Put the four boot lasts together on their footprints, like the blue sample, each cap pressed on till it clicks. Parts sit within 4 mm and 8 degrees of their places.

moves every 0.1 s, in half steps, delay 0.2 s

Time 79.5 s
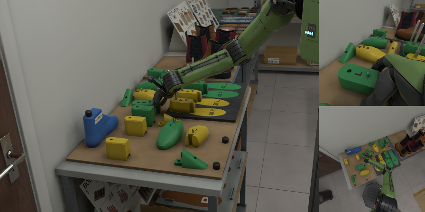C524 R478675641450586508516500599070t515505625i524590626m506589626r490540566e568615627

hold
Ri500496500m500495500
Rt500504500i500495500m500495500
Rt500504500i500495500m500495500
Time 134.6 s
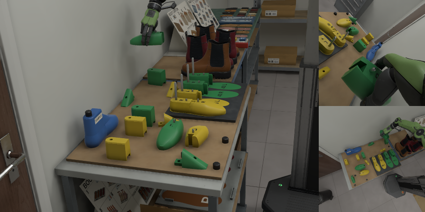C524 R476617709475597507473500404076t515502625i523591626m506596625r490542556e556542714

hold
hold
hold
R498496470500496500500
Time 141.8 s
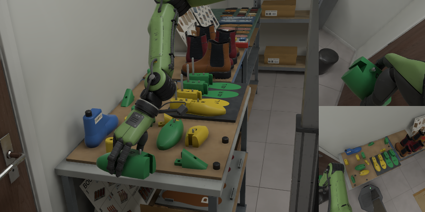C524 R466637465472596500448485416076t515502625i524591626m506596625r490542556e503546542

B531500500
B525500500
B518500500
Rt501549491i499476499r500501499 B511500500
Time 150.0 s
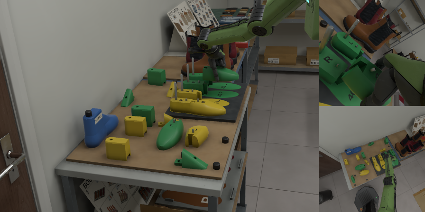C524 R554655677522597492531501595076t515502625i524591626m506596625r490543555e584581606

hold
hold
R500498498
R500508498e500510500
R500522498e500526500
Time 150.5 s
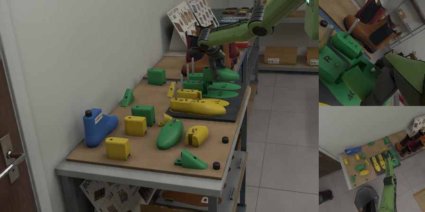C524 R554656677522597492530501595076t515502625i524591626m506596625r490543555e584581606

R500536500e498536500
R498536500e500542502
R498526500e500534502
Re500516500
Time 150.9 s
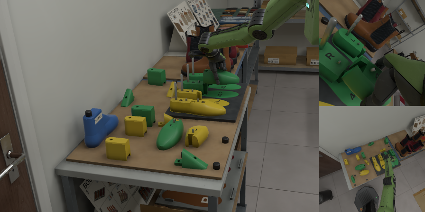C524 R555662677522597492530501595076t515502625i524591626m506596625r490543555e584588606

R500498498
hold
hold
hold
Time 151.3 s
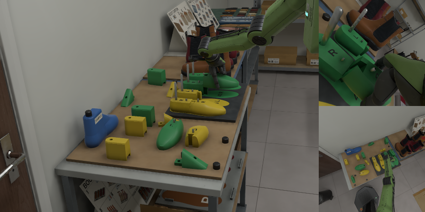C524 R554664677522597492530501595076t515502625i524591626m506596625r490543555e584589606

R500504498e500508500
R500518498e500522500
R500534498e500536500
R500542500e498542500
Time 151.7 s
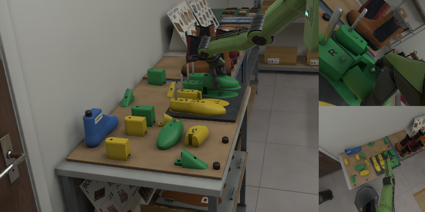C524 R554665677522597492530501595076t515502625i523591626m506596625r490543555e584591606

R498538500e500542502
R498526500e500534502
Re500516502
hold
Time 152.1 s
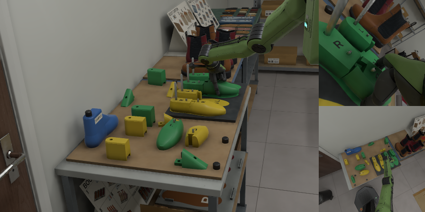C524 R554674677522597492530501595076t515502625i523591626m506596625r490543555e584600606

hold
hold
hold
R500502500t501533497i499485500m500481499
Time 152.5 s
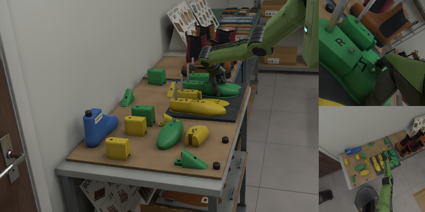C524 R554674677522597492530501595076t515502625i523591626m506596625r490543555e584600606

Rt500508500i500496500m500495500
Rt500499500i500501500m500501500
Rt500498500i500503500m500503500
Rt499498500i500504500m500504500
Rt499497500i500508500m500505500r500499501
Rt500493499i500509500m500505500r500499505
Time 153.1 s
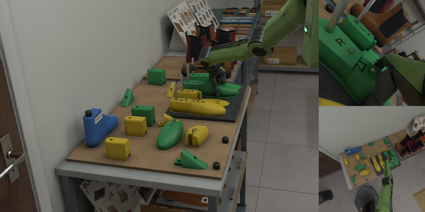C524 R554674677522597492530501595083t515497624i523593626m506599625r490543555e584600606

Ri500508499m500504500r500497506
Ri500505499r500498507
Rt500498500i500502499r500499505
Rr500500504
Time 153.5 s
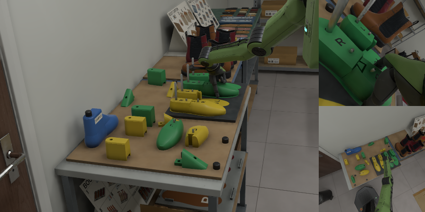C524 R554675677522597492530501595096t515491624i523602625m506604625r490541561e584600606

hold
hold
Rr500500501
hold
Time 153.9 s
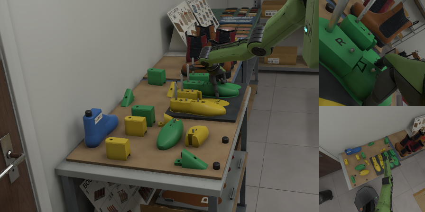C524 R554675677522597492530501595096t515490624i523604625m506604625r490540566e584600606

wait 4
R500500500
hold
hold
R500498500
R500488500e500490500
R500472500e500474500
R500456500e502460502
R502446498e504456501
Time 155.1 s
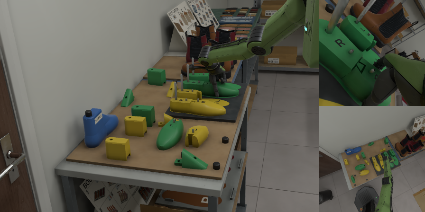C524 R554672677522597492530501595096t515490624i523604625m506604625r490540566e584597606

R502442498e504454501
R502448498e502454502
R502452500e500454500
R502460500e498454498
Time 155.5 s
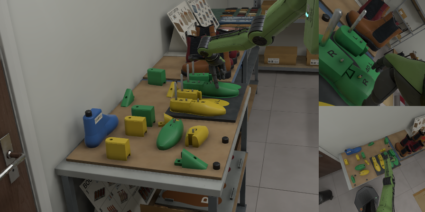C524 R554661677523597492531500595096t515490624i523604625m506604625r490540566e584587606

R500474498e496462499
hold
hold
hold
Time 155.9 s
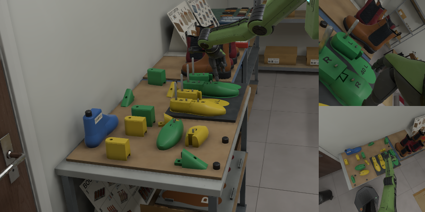C524 R554655677522597492530501595096t515490624i523604625m506604625r490540566e584580606

hold
hold
R514494520511496502500t500507501i500492501m500494500
R530492541519490504500m500489500
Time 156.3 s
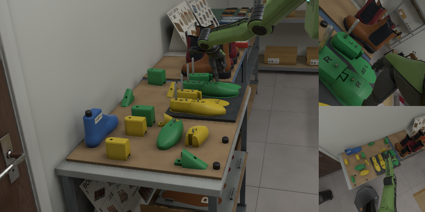C524 R554655677522597492530501595096t515490624i523604625m506604625r490540566e584580606

R541488555526484507500t500506500m500495500
R540482557528478509500t500504500i500496500m500495500
R532478549528474509500t500504500
R521474537524472510500t500510501i500495501m500494500r500500499
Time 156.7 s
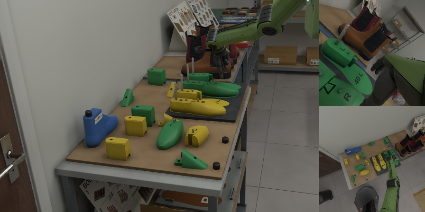C524 R561653688517598510520486597082t515498624i523595626m506596625r490540566e597582609

R512474522520468510500t500501500i501499500m500499500r500499500
R506476509516466509500r500500501
R499482494510464508500r500500501
R495486483506464509500i500501500
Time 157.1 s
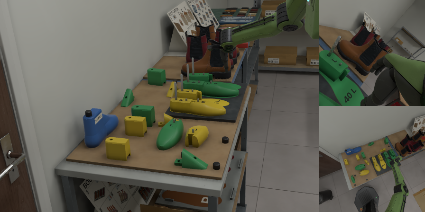C524 R564648694506596528500472596075t515502625i524592626m506592625r490540566e613578612

R492492467502464508500
R489498453497462507500
R489504441493462505500
R491510431489464504500
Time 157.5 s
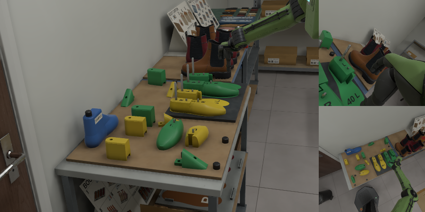C524 R562646688493595529476470592078t515500625i524593626m506593625r490540567e626571615

R495516420484466503500
R501518412480466502500
R508520407478468500500
R513520402475470499500
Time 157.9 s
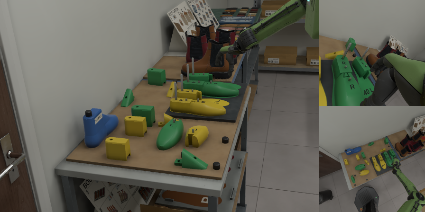C524 R560648671485598516453478586078t515500625i524593626m506593625r490540567e633562618

R519520397473472497500
R522516402475476497500
R520512423479482496500
R514508448485488497500
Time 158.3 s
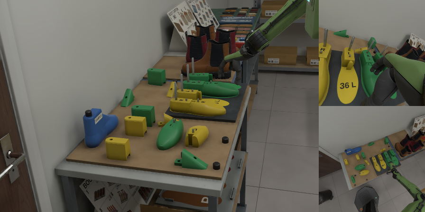C524 R563653650486599496436494577078t515500625i524593626m506593625r490540567e636555620

R507502474
R502500491
R500500500498500500500
hold
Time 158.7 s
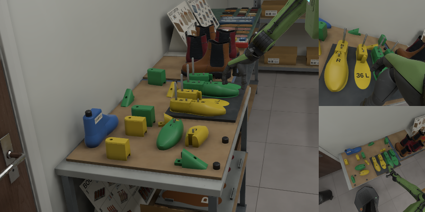C524 R565654642487599489432500574078t515500625i524593626m506593625r490540567e636552621

hold
hold
B500500507
B500500521
R498498498 B500500537
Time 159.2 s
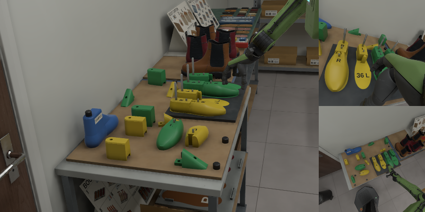C524 R565654643487598488432500574078t515500625i524593626m506593625r490540567e636552621

B500500551
B500500561
B500500569
R500500498 B500500574
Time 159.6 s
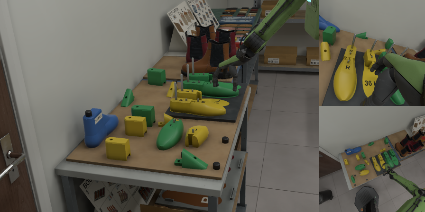C524 R549654635488598486424500565078t515500625i524593626m506593625r490540567e619552622

R500498498500498500500 B500500576
B500500575
R500500498 B500500569
B500500561
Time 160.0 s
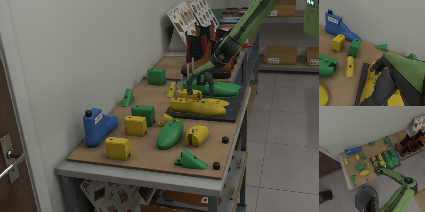C524 R521654616492598484412500547078t515500625i524593626m506593625r490540567e592552619

B500500550
R502500502 B500500537
B500500522
hold
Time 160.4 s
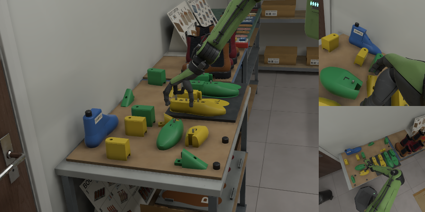C524 R503654598495598483405500531078t515500625i524593626m506593625r490540567e575552613

R500500502500502500500
hold
hold
R500500500
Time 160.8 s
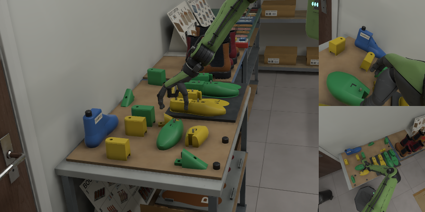C524 R501654595495598483404500530078t515500625i524593626m506593625r490540567e573552612

hold
hold
R504502501
R506506501
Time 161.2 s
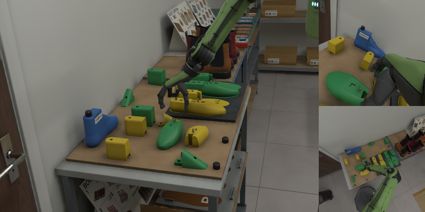C524 R501654595495598483405500530078t515500625i524593626m506593625r490540567e573552612

hold
hold
R500500500502500500500
hold
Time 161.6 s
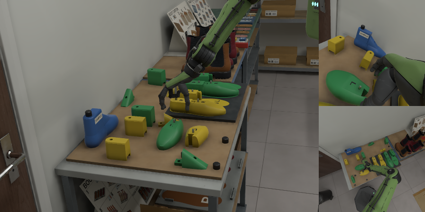C524 R502655595495598483405500530078t515500625i524593626m506593625r490540567e574553612

hold
hold
R500508498e500508500
R500522498e500524500
R500540500e504542499
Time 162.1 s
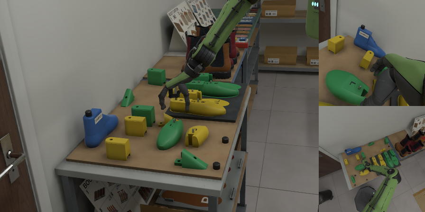C524 R502655595495599484405500530078t515500625i524593626m506593625r490540567e574553612

R498552500e510558498
R498556500e513564495
R498554500e509560496
R498550498e506552499
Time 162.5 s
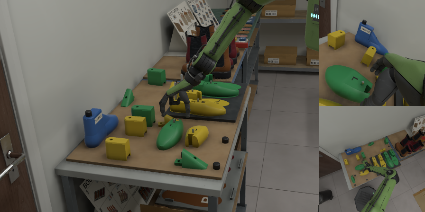C524 R502665596494598484405499530078t515500625i524593626m506593625r490540567e576564612

R498546498e502548500
R498542498e496540501
R498532500e485524505
R498518500e488510502
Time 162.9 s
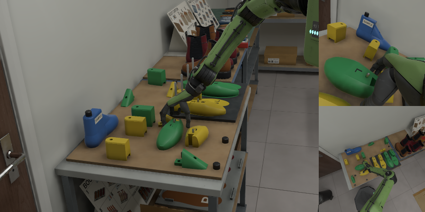C524 R502676595494598484405499530078t515500625i524593626m506593625r490540567e576574612

R500504500e496502501
hold
hold
hold
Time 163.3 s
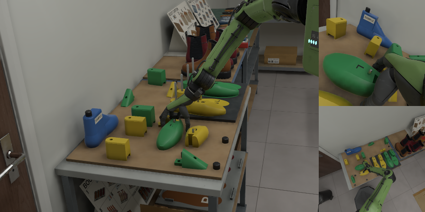C524 R501677596495599484405500530078t515500625i524593626m506593625r490540567e574575612

Rt500502500i500499500m500498500
Rt500504500i500496500m500495500
Rt500504500
Rt500504500i500496500m500495500
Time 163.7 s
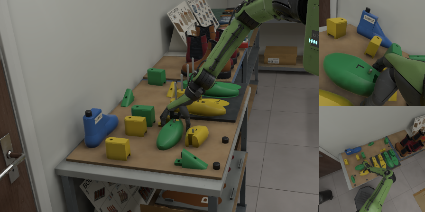C524 R502677596495599484405500530074t515502625i524592626m506591625r490540567e574575612

Rt500504500i500496500m500495500
Rt500504500m500495500
Rt500504500i500496500m500495500
Rt500504500i500496500m500495500
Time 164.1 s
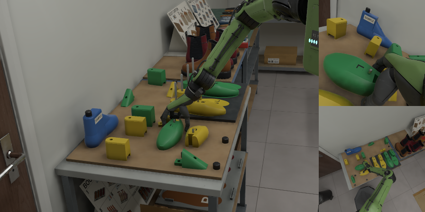C524 R502677596495599484405500530063t515507625i524587626m506584625r490540567e574576612

Rt500504500i500496500m500495500
Rt500499500i500501500m500495500
Rt500505500i500499500m500498500r500500499
Rt500512499i499495499m500496498r500500497
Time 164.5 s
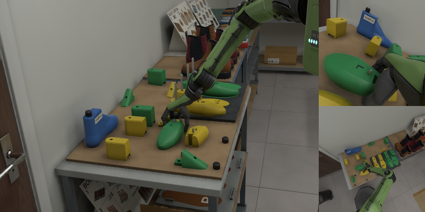C524 R502677596495599484405500530059t515508625i524585626m506579626r490540567e574576612

Rt501519498i499492499m500493498
Rr500500497
Rt501519498i500490500m500490498r500500497
R500498498r500500497
Rt502518498r500500497
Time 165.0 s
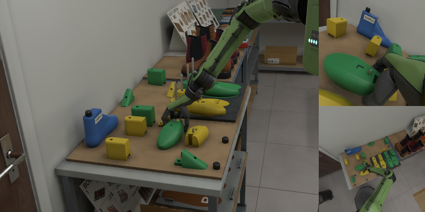C524 R502677596495599484405500530055t515511624i524583625m506580625r490540562e574576612

hold
Ri499491499r500501497
hold
R500498498
Rr500501498
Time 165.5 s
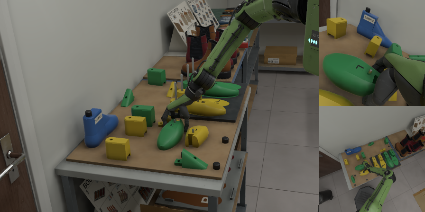C524 R502677596495599484405500530055t514511624i524583625m506579625r490541558e574576612

R500498498
hold
Rr500501499
R496498499500500502500
R486498503501500504500
R477498507500502508500
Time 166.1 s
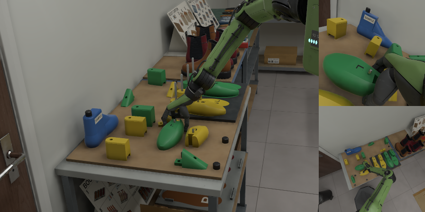C524 R501677595494599484405499530055t514511624i524583625m506579625r490543555e574576612

R471498510500502508500
R475500509502502508500t505519498
hold
R496500499500500502500
